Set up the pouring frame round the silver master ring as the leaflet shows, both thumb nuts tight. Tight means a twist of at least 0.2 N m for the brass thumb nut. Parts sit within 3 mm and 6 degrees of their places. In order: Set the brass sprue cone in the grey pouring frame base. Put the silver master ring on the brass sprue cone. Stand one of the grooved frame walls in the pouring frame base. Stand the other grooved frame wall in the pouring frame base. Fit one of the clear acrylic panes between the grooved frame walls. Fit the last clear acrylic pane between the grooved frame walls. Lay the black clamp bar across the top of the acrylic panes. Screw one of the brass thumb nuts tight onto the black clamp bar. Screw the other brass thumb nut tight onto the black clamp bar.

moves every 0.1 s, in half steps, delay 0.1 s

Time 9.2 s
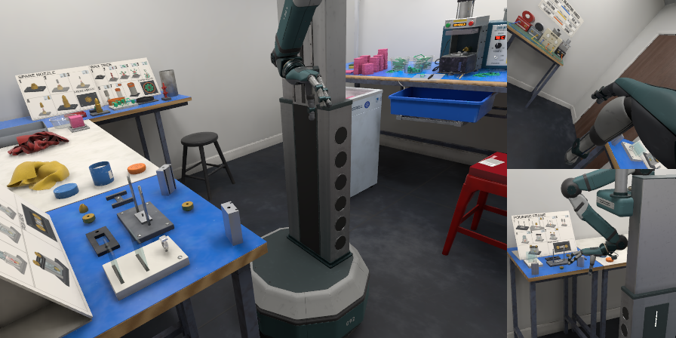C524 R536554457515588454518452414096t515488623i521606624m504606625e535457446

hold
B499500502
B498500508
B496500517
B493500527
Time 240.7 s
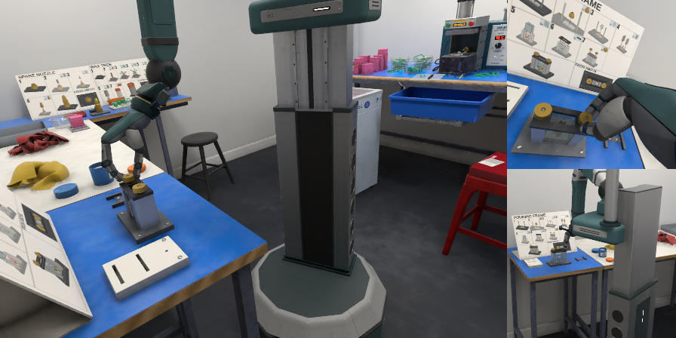C524 R424566409505596472404497473016t513531624i518564625m504559624e461431444

R500500498
Ri498477490m501492496
hold
Rt513534484
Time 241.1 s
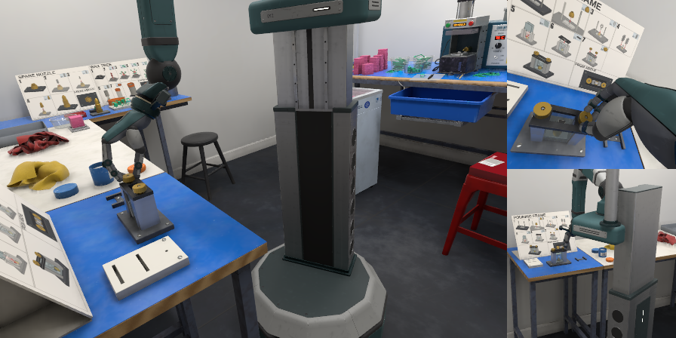C524 R424567409505596473404498473016t514531624i520564625m504559624e461431444

Rt507517495i501488497m500496499
Rt500499500i502500500m500499500
Rt500498500i502502500m500502500
Rt501496500i501504500m500504500
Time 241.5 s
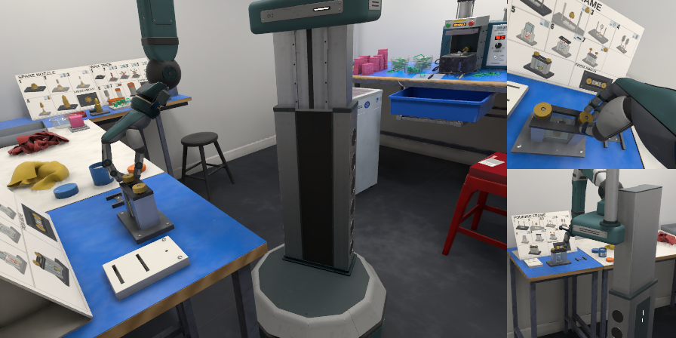C524 R423566409505596473404497473018t513529625i521565626m503559625e461431444

Rt502493499i500508499m500510500
Ri500505500m501511501
Rt501497500i500502500m501507501
Ri500499500m501502500
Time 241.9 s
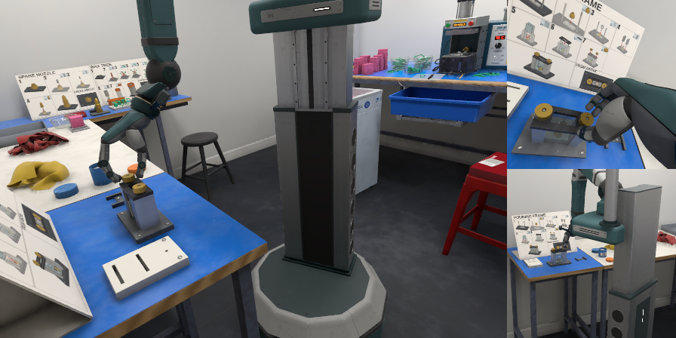C524 R424566409505596472404497473034t515522624i521571625m504570625e461431444

R500500500502498500500t500501501
R500500500502496502500m500499500
R499500496509486504500t500501500
R501500494520472508500
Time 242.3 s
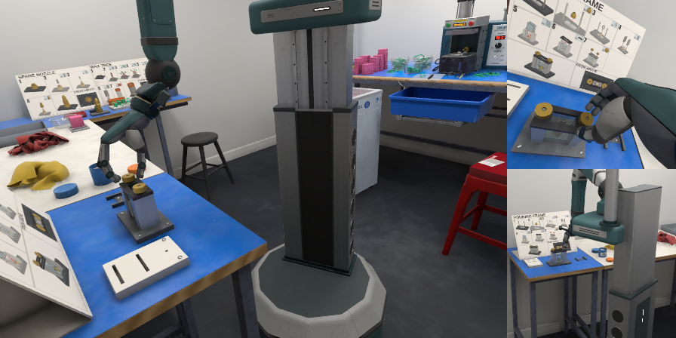C524 R424567409505596474404497471033t515523625i521570625m504570625e461431444

R502498491532456516500
R505498493540440522500
R507500492541432530500
R507500494541430536500
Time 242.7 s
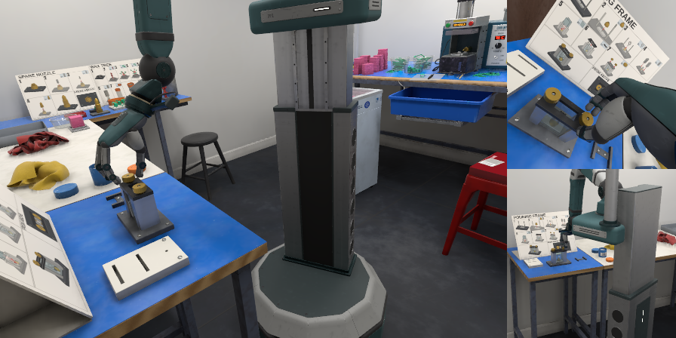C524 R424567408494600502425497434032t515523624i521570625m504570625e464429442

R509502496535434539500
R509502496527444539500
R508502498518462527500
R504500499507482513500
